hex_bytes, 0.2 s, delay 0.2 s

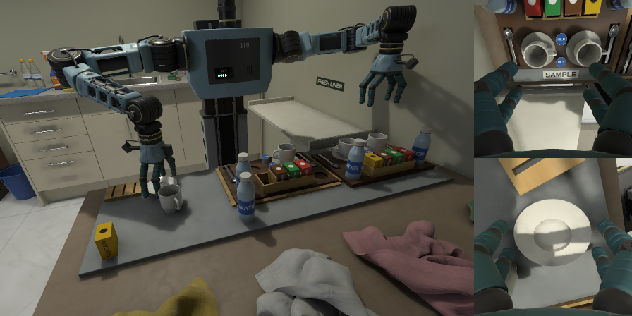R -244 380 604, 0 100 0, 13 0 99, 100, tips 19 -58 131, 19 58 131, -19 58 131, -19 -58 131. L 448 197 764, 0 100 0, -97 0 -25, 79, tips 19 48 131, 19 -47 132, -19 -48 131, -19 48 131. Base. Camera 420, -2 45 89, 100 4 0

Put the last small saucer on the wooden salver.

8008008008008008002AB80183D7FF8007AF7F78007BD7F780085B80180080080080080080049F800800800800800800800800800800800800800800800
